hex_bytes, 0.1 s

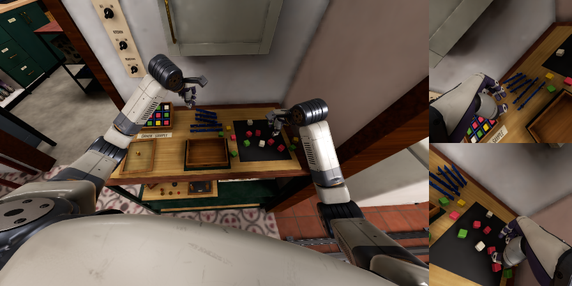R 258 489 424, 0 100 0, -4 0 100, 21, tips 15 21 124, 16 72 125, 6 44 75, -10 40 66, -21 39 59. L -103 412 501, 0 100 0, -20 0 -98, 13, tips 15 -33 124, 24 -61 125, 6 -60 125, -10 -40 66, -22 -39 60. Base. Camera 643, 0 81 58, 100 0 0

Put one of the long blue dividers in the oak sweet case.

800800800800800800C7F8008008008008008008008008008008008008008008008387AD8B18247FF790DF6800800800800800800800800800800800800800800800800800800
